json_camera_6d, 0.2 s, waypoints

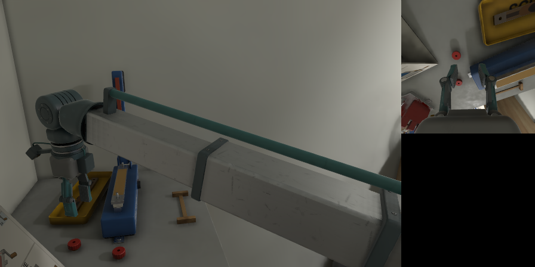R -283 161 667, -1 93 38, 21 -37 91, 45. Base. Camera 458, -1 -95 -30
{"arm": {"position": [-0.283, 0.161, 0.667], "rotation": [-0.979, -0.086, 0.188, 0.206, -0.369, 0.906], "gripper": 0.045}, "base": [0.000, 0.000, 0.000]}

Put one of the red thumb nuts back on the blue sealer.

{"arm": {"position": [-0.293, 0.200, 0.654], "rotation": [-0.997, 0.029, -0.075, -0.080, -0.313, 0.946], "gripper": 0.045}, "base": [0.000, 0.000, 0.000]}
